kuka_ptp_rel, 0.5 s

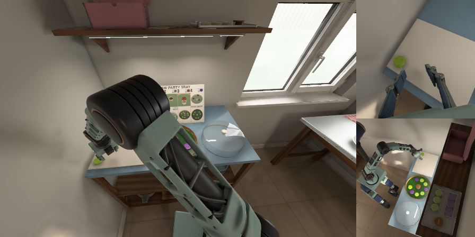R joints -64 40 -1 94 -5 22 11, 330 572 81, 22 34 -91, 83 -55 0, 63. Torso joints 369. Camera 3 144 673, 74 8 -66, 11 -99 0

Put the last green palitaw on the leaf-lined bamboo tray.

PTP_REL {A1 0.71, A2 9.41, A3 5.66, A4 -15.93, A5 -1.17, A6 6.70, A7 -7.08}
